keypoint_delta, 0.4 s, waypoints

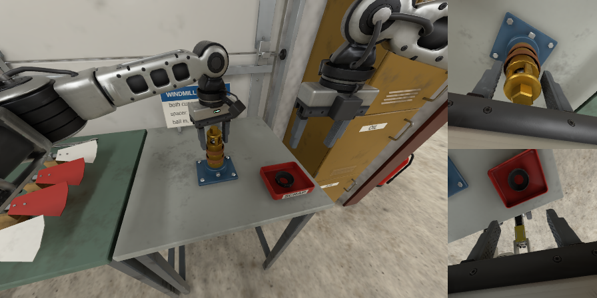R 197 203 265, 0 100 0, 100 0 4, 70. L -27 267 346, 0 100 0, -88 0 -47, 59. Base. Head -2 40. Camera 395, 0 65 76, 100 0 0

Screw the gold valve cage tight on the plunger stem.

R500500500500500500500500500 L500499500556501459444501541 B500500500
